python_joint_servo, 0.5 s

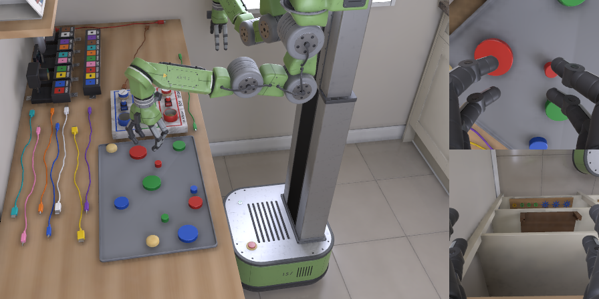R joints 73 -30 76 64 126 141 -37, 187 -543 -4, 0 0 -100, 0 100 0, 126, tips 18 -74 147, 18 74 147, -18 74 147, -18 -74 147. L joints 1 -4 94 15 50 -134 11, 541 207 79, -1 0 -100, -80 60 0, 52, tips 18 34 146, 18 -34 147, -18 -34 146, -18 34 146. Torso joints 713. Base. Camera 551 1483 1157, -15 -74 -66, -98 17 3
right.servo_j([1.272, -0.527, 1.322, 1.111, 2.192, 2.455, -0.651])
right.gripper.move(0.126)
right.move_thumb(0.018, -0.074, 0.147)
right.move_index(0.018, 0.074, 0.147)
right.move_middle(-0.018, 0.074, 0.147)
right.move_ring(-0.018, -0.074, 0.147)
left.servo_j([0.025, -0.065, 1.634, 0.264, 0.868, -2.332, 0.197])
left.gripper.move(0.052)
left.move_thumb(0.018, 0.034, 0.146)
left.move_index(0.018, -0.034, 0.147)
left.move_middle(-0.018, -0.034, 0.146)
left.move_ring(-0.018, 0.034, 0.146)
torso.move(0.713)
base.move(0.000, 0.000, 0.000)

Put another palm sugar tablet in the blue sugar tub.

left.servo_j([0.285, 0.082, 1.510, 0.230, 0.847, -2.312, 0.080])
left.gripper.move(0.053)
left.move_middle(-0.018, -0.034, 0.147)
